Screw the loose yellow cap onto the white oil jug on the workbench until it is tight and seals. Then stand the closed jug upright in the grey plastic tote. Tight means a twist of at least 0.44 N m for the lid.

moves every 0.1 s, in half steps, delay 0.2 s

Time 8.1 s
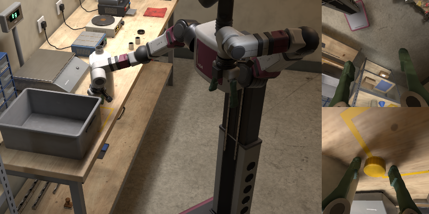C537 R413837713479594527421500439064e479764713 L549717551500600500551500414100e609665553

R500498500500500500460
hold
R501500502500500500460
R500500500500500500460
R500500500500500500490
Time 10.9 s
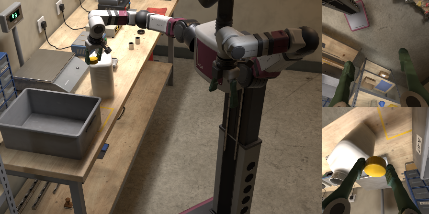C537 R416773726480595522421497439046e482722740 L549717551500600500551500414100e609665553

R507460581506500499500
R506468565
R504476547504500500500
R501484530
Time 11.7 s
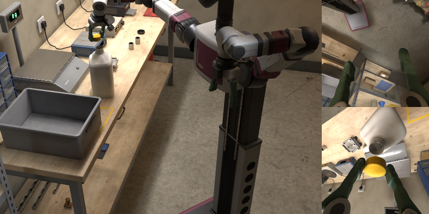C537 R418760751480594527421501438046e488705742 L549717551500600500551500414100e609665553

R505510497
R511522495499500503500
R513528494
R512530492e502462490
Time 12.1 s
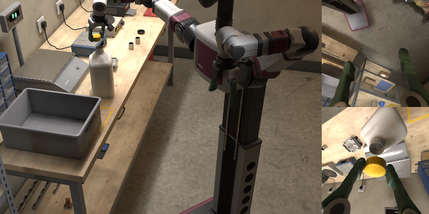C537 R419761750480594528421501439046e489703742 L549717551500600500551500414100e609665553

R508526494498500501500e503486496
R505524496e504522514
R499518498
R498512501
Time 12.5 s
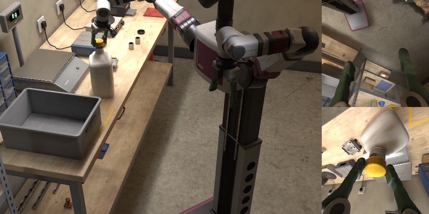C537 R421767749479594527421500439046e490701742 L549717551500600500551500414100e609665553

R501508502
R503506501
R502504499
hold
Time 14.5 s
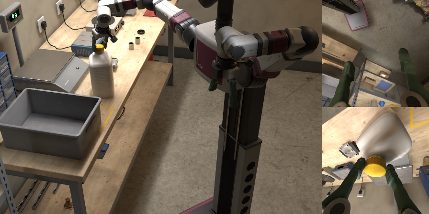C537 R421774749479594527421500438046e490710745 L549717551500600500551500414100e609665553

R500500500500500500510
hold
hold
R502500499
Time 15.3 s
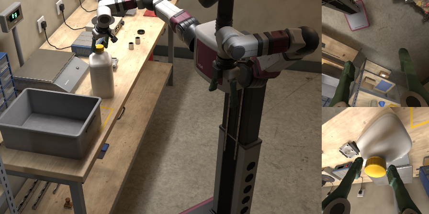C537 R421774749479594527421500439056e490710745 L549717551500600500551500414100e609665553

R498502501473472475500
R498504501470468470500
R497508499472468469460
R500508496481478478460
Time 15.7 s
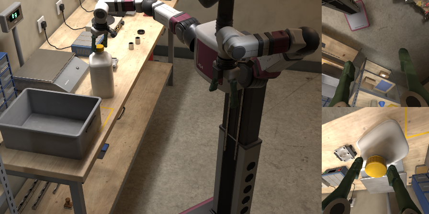C537 R421774750491599508433500426056e485720742 L549717551500600500551500414100e609665553

R501504493494492492460
R503498496
R504496500502500499460
R503496501500500500490
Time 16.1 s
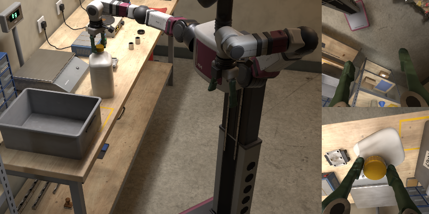C537 R421776749500600500441500419047e479723737 L548717551500600500551500414100e609665553

R502496499500500500490
R501496497500500500490
hold
hold
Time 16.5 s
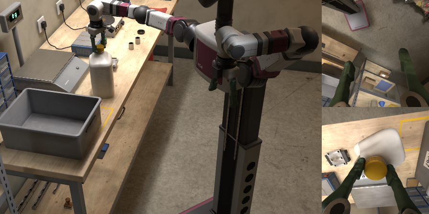C537 R421775749500600499441500419046e479723737 L548717552500600500551500414100e609665553

hold
hold
hold
hold
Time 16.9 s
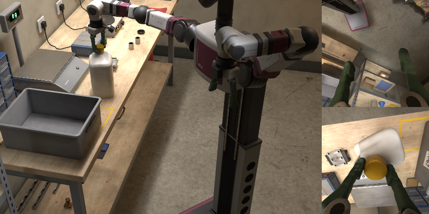C537 R421775749500600499441500419046e479723737 L549717551500600500551500414100e609665553

R501500497500502500500
R502502499500522500500
R502506499502550499500
R501510497502576499500
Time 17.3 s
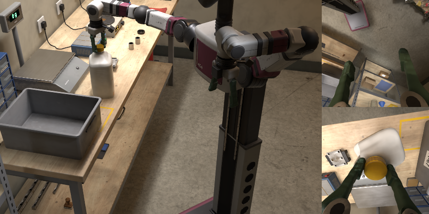C537 R421776749500600499431500427046e479723737 L549717551500600500551500414100e609665553

R501512497500596500500
R502514499499604498500
R497512499501606497500
R497512499501608497500
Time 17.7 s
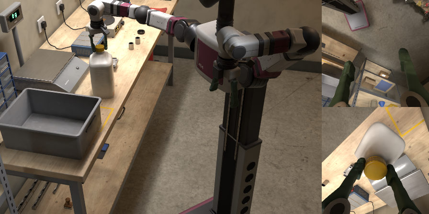C537 R422776749500600500400500491046e479724737 L549717551500600500551500414100e609665553

R497512499501608497500
R497512499499608498500
R496512500499608498500
R496514500498608496500
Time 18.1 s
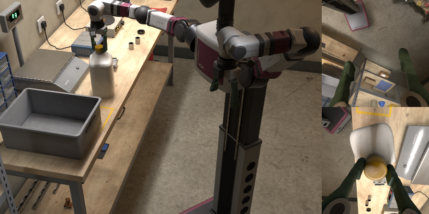C537 R422776749500600500419500559046e479724737 L550717551500600500551500414100e609665553

R496514500498608496500
R496514500499608498500
R496514502499608498500
R495514504499608498500
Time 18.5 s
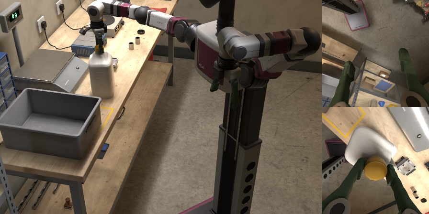C537 R422776748500600500488500599046e479724737 L550717551500600500551500414100e609665553

R495514504499606498500
R495514504497606499500
R496514506497606499500
R497514508499584498500
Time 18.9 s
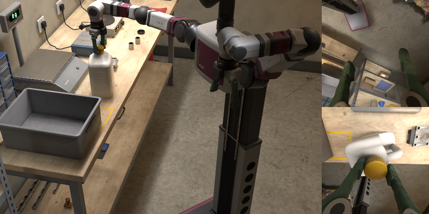C537 R422776748500600500564500577046e479724737 L549717550500600500551500414100e609665553

R497516508497556499500
R497516508497540499500
R498514510499536498500
R498514510500536500500
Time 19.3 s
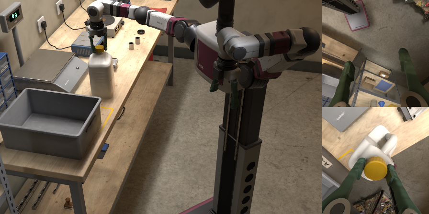C537 R422776747500600499593500538046e479724737 L549717550500600500551500414100e609665553

R498514510500536500500
R500514509499556498500
R500514509499586498500
R502514508500594500500
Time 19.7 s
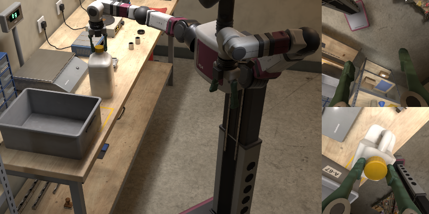C537 R421776748500600499600500505046e479724737 L549717550500600500551500414100e609665553

R501514506501586497500
R501514506501578497500
R501512506501570497500
R503512505499546498500
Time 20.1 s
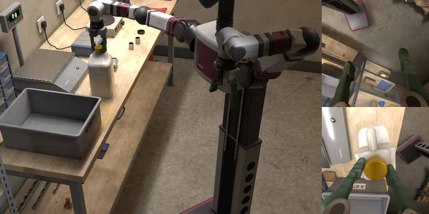C537 R421776748499600499582500443046e479724737 L549717551500600500551500414100e609665553

R500512504499520498500
R496502502500492500500
hold
R496502502500494500500
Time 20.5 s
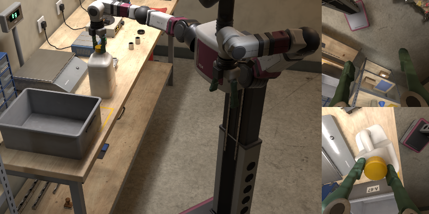C537 R421776748499600499571500430046e480724737 L549717551500600500551500414100e609665553

R497502499
hold
L497500499
L493498490500494504500
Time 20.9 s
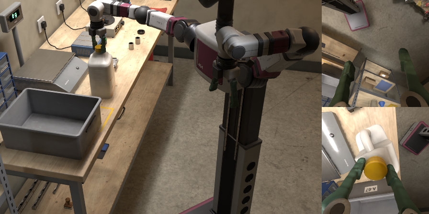C537 R421776749499600499573500431046e480724737 L549717551500600500551500414100e609665553

L486494471496484511500
L479492450493472519500
L470488432496458529500
L465484415498446534500
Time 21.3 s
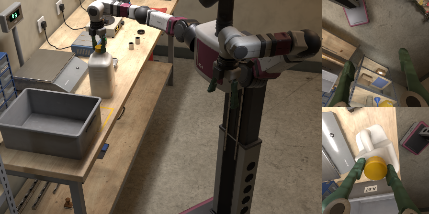C537 R421776749499600499573500432046e479724737 L547716545492600497561503421100e610669549

R497502499 L461486401503436539500
R497502499 L458490392507428543500
L457496385514422544500
L458506387522420543500e480582443
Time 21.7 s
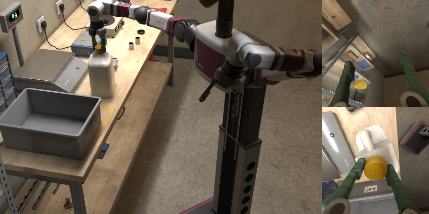C537 R421776749499600499573500432046e480724737 L539713525466593490586527457100e612683537

L458516392529422537500e472584454
L459524402533426533500e463578458
L458532416533432529500e460570466
L460536433531442523500
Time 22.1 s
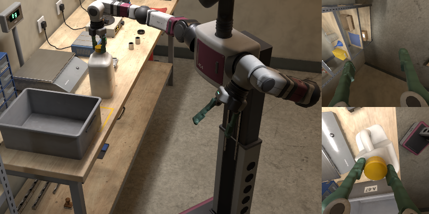C537 R421776749499600499573500432046e480724737 L530717499447583483579556526100e606702526

L466534450525456517500
L474526468518468511500
L485516483511480506500
L494506492
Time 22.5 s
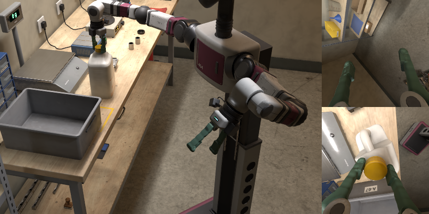C537 R421776749499600499573500432046e480724737 L523723490443580482561556556100e598713522

hold
hold
R497488499 L488502512503500501500
R497474499499500498500 L476506524506502504496
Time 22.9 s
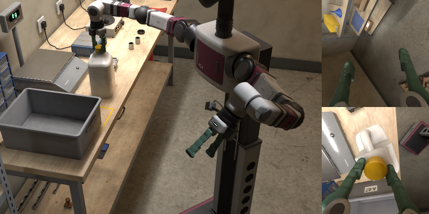C537 R421776749499600499573500432046e480724737 L523724489443580481559555559100e597714522

R500456496501492497500 L468510535509504505500
R507448492504480498500 L468514539513504505492
R513440485505468497500 L467516544516504506500
R516442482505460497500 L465514547514504507489
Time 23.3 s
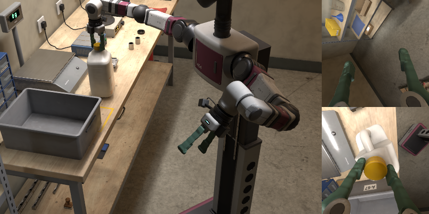C537 R420771748501600500578499437046e479721737 L515726497441580488558553562100e593717521

R514450478507454497500 L461514549514504507500
R510456478509450496500 L459514550516504506496
R507460477509448496500 L458514553516504506500
R507460477510448498500 L458516553516504506497
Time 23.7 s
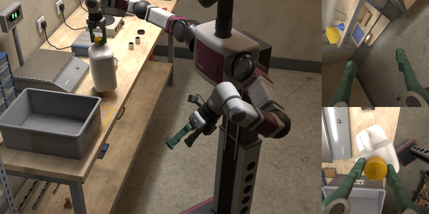C537 R422760744502600507596500473046e480716738 L505729510437577500558548566086e585723520

R506458475511448499500 L459514550514504507500
R506456471509450500500 L461514549514504507497
R504458467510450502500 L462514551516504506500
R502460466510448502500 L462514551516504506496
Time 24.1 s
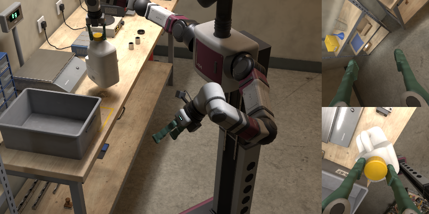C537 R422754739499599514600500508046e481713738 L495732521434575508558543569080e576731521

R497460466511448504500 L462512551514504507500
R496460464511450504500 L460512552514504507497
R495458460509450505500 L460512552516504506500
R493458457507450506500 L460512552516504506497
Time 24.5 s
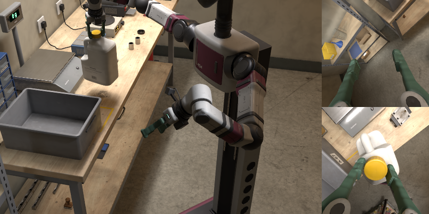C537 R421746731489597520586499551046e481710738 L484735535431570520558537573073e566738523

R491460453508450507500 L462512551514504507500
R491462451506450508500 L462512551514504507497
R492464449505450506500 L462512551514504507500
R490466445505450506500 L462512551514502507496
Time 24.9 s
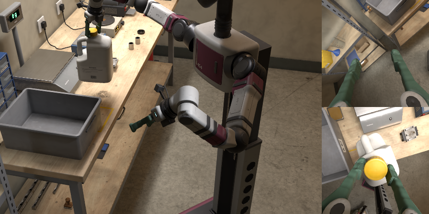C537 R417739721477596517560500580046e479709737 L474738547429564529559531575067e556745529

R486468442503450507500 L463512553516502506500
R487468440502450508500 L463512553516504506497
R486472436502450508500 L462512551514502507500
R487476433502450508500 L463510553514502507500
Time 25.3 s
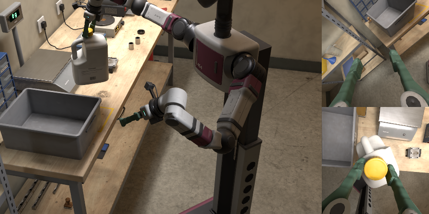C537 R414734710469595510529500596046e475711733 L466741558427558537559526576060e547752537

R488478431500452509500 L463510553516502506500
R488480431499452507500 L463510553514502507500
R488484431499450507500 L463510553514502507500
R489488430499450507500 L465510552513502505497
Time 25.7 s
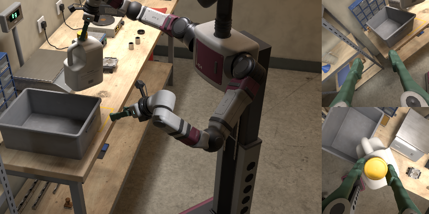C537 R410731695464593497491500600046e468715726 L456743570426550544559520578060e539758547

R492488426499452507500 L465510554513502505500
R493490424498452505500 L465510554514502507500
R495492423498450505500 L465510554514502507500
R495492423496452506500 L465508552515500504500
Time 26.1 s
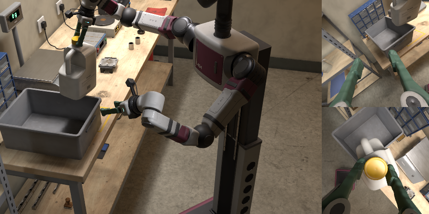C537 R406731677466592480450500587046e462719716 L445747584425542551560513579057e533762558

R497492422496452506500 L465508554515500504500
R499492421497452504500 L466508555514500507500
R503494421497452504500 L466508555514500507500
R506494422497450504500 L467508553513500505500
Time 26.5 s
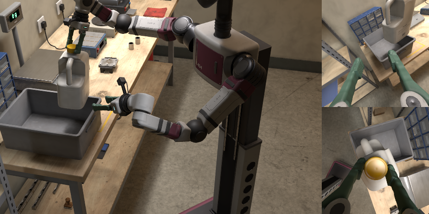C537 R404731662473591468425500566046e457720704 L437749595423534555560507580057e529764569

R507492421497450504500 L472506548511500504500
R510492422497452504500 L477504541509500505500
R512492431497456504500 L486504531506500504500
R511492439497462504500 L494502520505500502500
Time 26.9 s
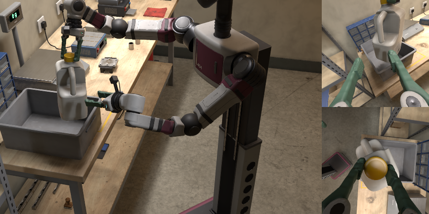C537 R404733642488590459404501528046e454718689 L429751607423526558560501580057e525764578

R512492450499468503500 L501498511
R512492459499472503500
R512490470498478501500
R512490479498484501500
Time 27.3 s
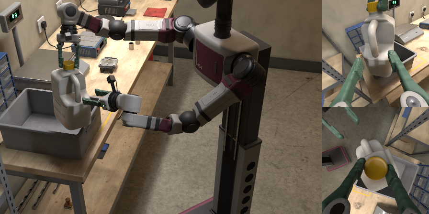C537 R405733632498590457400500506046e453714679 L427752609423525558560500580057e524763580

R508490489
R506490499
R506490504497500504500
R506492504496500502500
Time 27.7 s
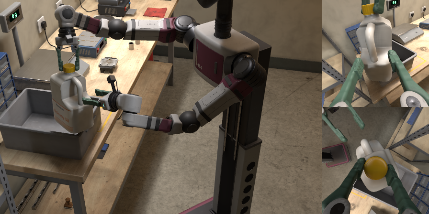C537 R406733629501590457400500499046e453712676 L428752608423525558560500580057e524763580

R505490502
hold
hold
hold
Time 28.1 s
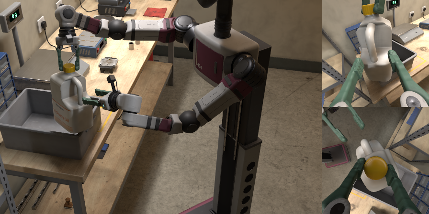C537 R406733629501590457400500499046e453712676 L427752609423525558560500580057e524763580

R507488501
R510486502 L509494500
R510486502 L511494499
hold
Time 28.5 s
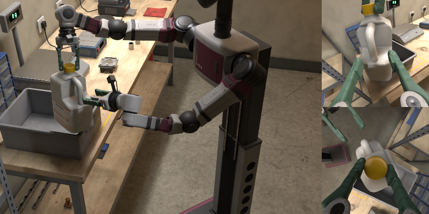C537 R407733629500590457400500499046e453712676 L428751608423525558560500580057e525764580

hold
hold
L504498503
L493500510501500502500
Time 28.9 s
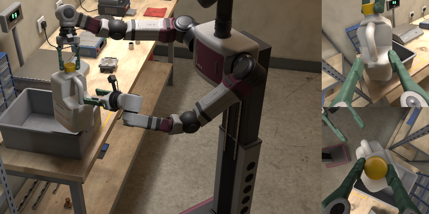C537 R407732629501590457400500499046e453712676 L428751608423525558560500580057e525764580

L481504520
L469508528
L462510533
L463510530
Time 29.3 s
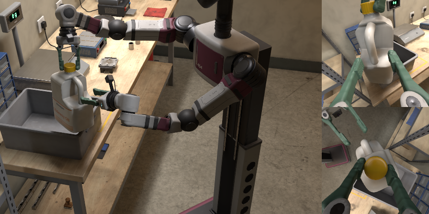C537 R407732629500590457400500499046e453712676 L423753612423524558560500580057e522761582

L471508527
L482504517
L492500511
L498498505
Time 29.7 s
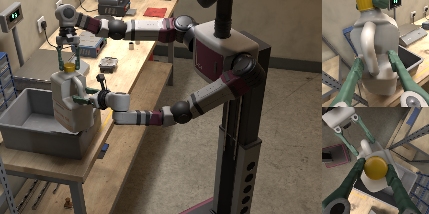C537 R407733629501590457400500499046e453712676 L415755618423525558560500580057e517754585

hold
L507496501
L507496501500498500460
L505498502500498500460
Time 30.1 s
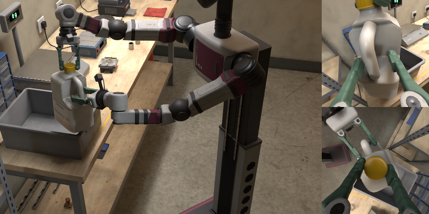C537 R407732629501590457400500499046e453712676 L415755618422525558560500580057e516753585

L504498500501500502460
L506496499
L506496499500500500460
L506496499500500500460
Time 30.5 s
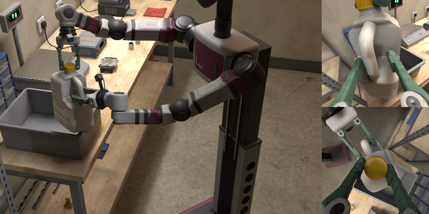C537 R407732629501590457400500499046e453712676 L415755618422524558560500580042e517754586

L506496499498500501462
R504490500
hold
hold
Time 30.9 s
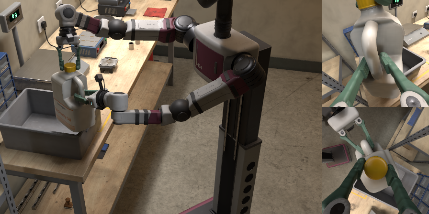C537 R407732629502590457400501498046e453712676 L415756618422525558559500580017e517753585

hold
hold
hold
hold
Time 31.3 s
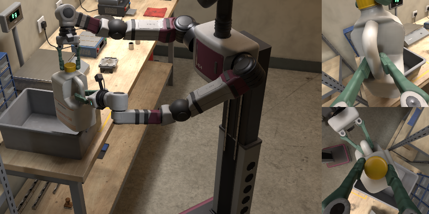C537 R407732629502590457400501498046e453712676 L414756618422525557559500580016e517753585

R503492501498514505500
R503492501498528505500
R503492501499536503500
R500492500499538503500
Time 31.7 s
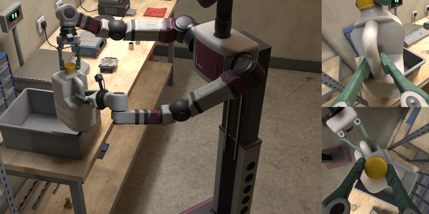C537 R407732629498590456400501507046e453715677 L415756618422525558560500580016e516753585

R500492500499540503500
R500492500500540504500 L506494504
R501494502500538504500
R501494502500534504500
